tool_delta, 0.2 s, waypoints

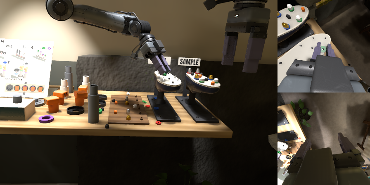R 245 60 521, 0 100 0, 8 0 -100, 94. L 112 144 847, 51 73 -45, -66 0 -75, 22. Base. Camera 345, 2 27 96, 100 -6 0

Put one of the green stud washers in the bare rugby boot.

L497500503500501500495
